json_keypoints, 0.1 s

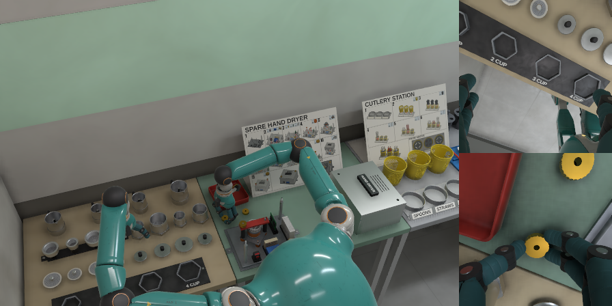R 496 -99 878, 1 0 -100, -100 -10 -1, 19, tips 0 -19 145, 12 17 147, -12 17 146. L 484 328 1085, 0 0 -100, 0 -100 0, 126, tips 0 75 145, 12 -74 147, -12 -74 147. Base. Camera -430 704 2346, 55 -49 -68, -67 -74 -1
{"right": {"points": [495.4, -98.7, 998.1, 515.5, -97.2, 878.2, 476.8, -101.0, 878.0], "thumb": [0.0, -18.9, 145.1], "index": [11.5, 17.3, 146.5], "middle": [-11.5, 16.9, 146.4]}, "left": {"points": [484.4, 327.8, 1205.2, 484.5, 254.7, 1085.2, 484.4, 400.8, 1085.2], "thumb": [0.0, 75.1, 145.4], "index": [11.5, -74.0, 146.6], "middle": [-11.5, -74.0, 146.6]}, "base": [0.0, 0.0, 0.000]}

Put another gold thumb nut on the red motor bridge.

{"right": {"points": [495.3, -98.7, 998.1, 507.6, -97.9, 878.2, 484.5, -100.2, 878.1], "thumb": [0.0, -9.2, 142.0], "index": [11.5, 9.2, 144.5], "middle": [-11.5, 10.1, 144.2]}, "left": {"points": [484.3, 327.8, 1205.2, 484.4, 254.7, 1085.2, 484.3, 400.8, 1085.2]}, "base": [-0.3, -0.1, 0.000]}
